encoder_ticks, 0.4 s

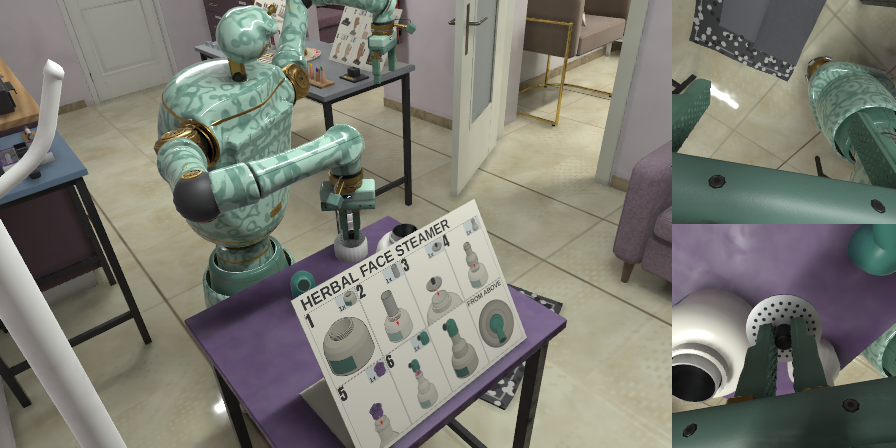R joints 115 46 -93 103 -118 114 -94, 520 -222 161, -1 0 -100, -92 -39 1, 13. L joints 37 134 -15 118 162 -100 41, 338 440 288, 0 0 -100, 0 -100 0, 110. Torso joints 209. Base. Camera 954 -1026 792, -42 72 -55, 89 44 -10
3361,2573,986,3220,700,3346,983,13,2472,3576,1875,3395,3896,915,2514,110,209,0,0,2048

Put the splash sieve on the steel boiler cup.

3374,2371,961,2974,728,3329,776,0,2472,3576,1874,3395,3897,915,2513,110,209,0,0,2048
